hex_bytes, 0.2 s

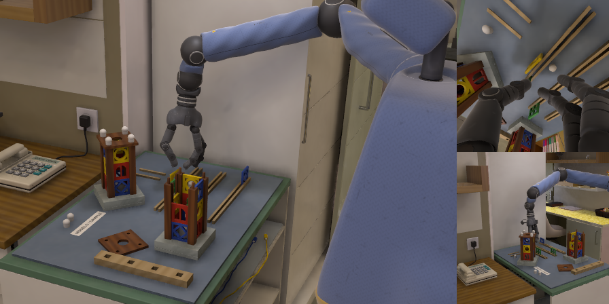R -125 820 1825, -10 98 -19, 96 15 22, 30, tips 0 -14 177, 15 57 178, -15 21 178. Base. Camera 930, 1 39 92, 100 -4 0

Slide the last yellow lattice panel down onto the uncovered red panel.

84880F887800800800CD6800800800800800800800800800800800800
